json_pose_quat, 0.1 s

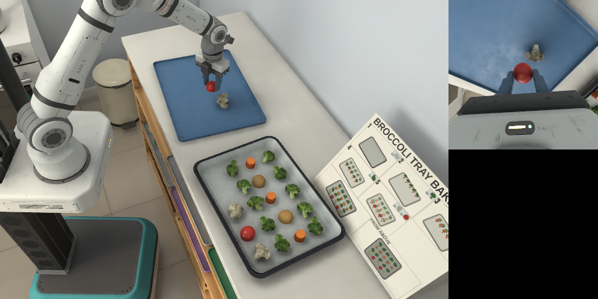R 503 344 102, 0 1 -100, 82 -58 -1, 40. Base. Camera 514 -705 1030, 3 63 -78, 100 0 4
{"arm": {"position": [0.503, 0.344, 0.102], "rotation": [0.004, -0.888, -0.460, 0.000], "gripper": 0.040}, "base": [0.000, 0.000, 0.000]}

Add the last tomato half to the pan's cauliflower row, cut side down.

{"arm": {"position": [0.510, 0.289, 0.102], "rotation": [0.002, -0.888, -0.460, 0.000], "gripper": 0.037}}
